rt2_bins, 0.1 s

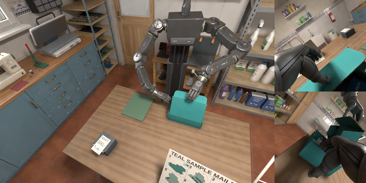R 544 -86 918, 11 42 -90, 22 87 43, 70, tips 13 -2 105, 18 81 105, 3 81 105, -11 81 103, -23 82 89. L 624 58 1095, 23 -28 -93, -88 36 -33, 56, tips 12 -6 105, 18 -74 105, 3 -74 105, -11 -75 102, -23 -76 91. Base. Camera 1315 -96 1832, -67 -20 -71, -20 98 -9

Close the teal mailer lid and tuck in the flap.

0 128 128 128 128 128 128 80 128 128 128 128 128 128 128 128 128 128 128 128 128 128 128 120 130 119 128 128 128 74 128 128 128 128 128 128 128 128 128 128 128 128 128 128 128 128 128 128
